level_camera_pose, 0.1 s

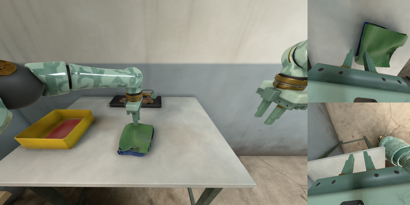R 400 241 287, 1 100 1, 0 1 -100, 29. L -84 340 385, 0 100 -2, -9 -2 -100, 29. Base. Head 0 32. Camera 1244, 0 52 85, 100 0 0
R600560322501600501500501400029 L479585346500600498491498400029 B500500500 E500500

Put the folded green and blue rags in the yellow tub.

L479582346500600500485500401031 E499500
